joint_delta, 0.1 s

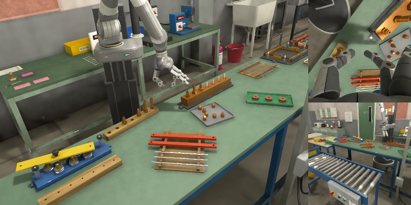R joints -20 29 32 137 -49 21 11, 293 300 164, 2 8 -100, 27 96 9, 25, tips 0 -25 176, 30 123 159, 0 23 178, -30 124 157. Torso joints 933. Base. Camera 1590 191 801, -87 2 -50, 7 99 -9

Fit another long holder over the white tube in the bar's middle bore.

R553486472537489464474499t500500500i500503497m500500500r500500500 B500500500
